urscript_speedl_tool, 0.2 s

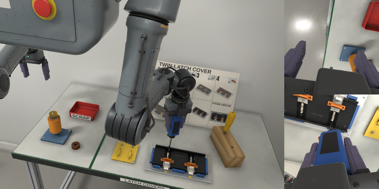R 180 632 730, 0 100 0, -96 0 -26, 46. L -442 586 965, 6 100 -1, 98 -6 -19, 94. Base. Camera 1614, 4 56 83, 100 -8 0

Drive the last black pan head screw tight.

speedl(in_tool([0.000, 0.000, 0.000, 0.00, 0.00, 0.00]), a=5) # right
rq_move(157) # right
speedl(in_tool([0.000, 0.000, 0.000, 0.00, 0.00, 0.00]), a=5) # left
rq_move(0) # left
set_base([0.000, 0.000, 0.00])
